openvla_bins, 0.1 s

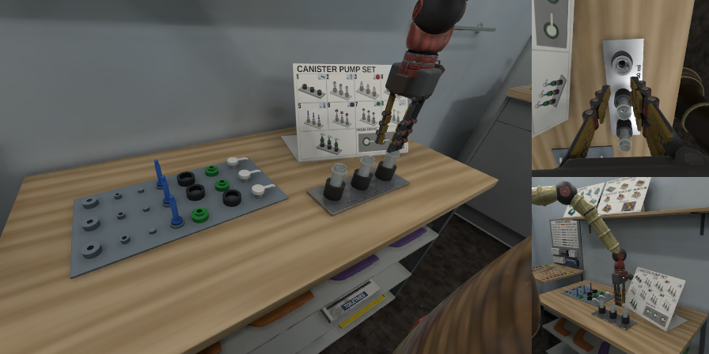R 321 -97 626, -5 81 58, 49 52 -70, 34. Base. Camera 397, 6 -82 -57

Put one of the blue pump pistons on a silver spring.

110 132 122 128 128 128 51 128 128 128
